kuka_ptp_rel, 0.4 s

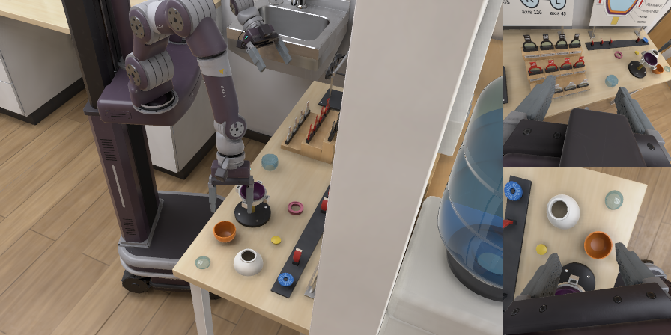R joints 38 18 35 110 -75 14 -59, 307 -450 114, 2 -32 -95, -100 -7 0, 82. L joints 3 -2 38 132 -60 -52 19, 382 52 244, 53 -66 -54, -73 -68 11, 94. Torso joints 695. Base. Camera 455 -1317 1062, -8 73 -68, 99 10 -1

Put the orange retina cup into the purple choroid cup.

R: PTP_REL {A1 3.30, A2 1.97, A3 7.45, A4 -7.75, A5 -5.60, A6 -0.40, A7 5.02}
